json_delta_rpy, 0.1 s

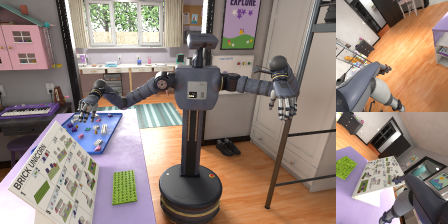R 469 -569 216, 42 -17 -89, 91 6 42, 96, tips 15 -12 123, 24 105 124, 6 106 125, -10 40 67, -22 39 60. L 526 308 303, 0 0 -100, -100 0 0, 96, tips 15 12 123, 21 -106 124, 4 -106 125, -13 -107 122, -28 -104 102. Base. Camera 1350 -124 614, -93 -5 -36, -5 100 0

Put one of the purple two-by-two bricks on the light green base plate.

{"right": {"position": {"x": -22.9, "y": -18.2, "z": -5.4}, "rotation": {"roll": 2.5, "pitch": 2.2, "yaw": -5.0}}}
